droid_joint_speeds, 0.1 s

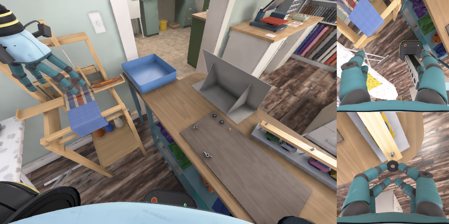R joints 79 102 -91 56 -81 81 -158, 227 -750 115, 0 0 -100, 36 -93 0, 20, tips 19 -18 131, 19 18 131, -19 11 129, -19 -12 129. L joints 154 76 -121 110 115 -114 125, 363 358 363, 0 0 -100, 0 -100 0, 112, tips 19 66 131, 19 -66 131, -19 -66 131, -19 66 131. Torso joints 705. Base. Camera 127 7 579, 62 7 -78, 11 -99 0

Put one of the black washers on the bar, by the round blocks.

[-0.02, -0.13, -0.01, 0.03, 0.00, -0.05, 0.16, 0.95, 0.000, -0.009, 0.001, 0.000, 0.008, 0.010, 0.000, 0.017, 0.013, 0.000, -0.016, 0.012, 0.00, 0.00, 0.00, 0.00, 0.00, 0.00, 0.00, 0.00, 0.000, 0.000, 0.000, 0.000, 0.000, 0.000, 0.000, 0.000, 0.000, 0.000, 0.000, 0.000, 0.000, 0.000, 0.000, 0.00]
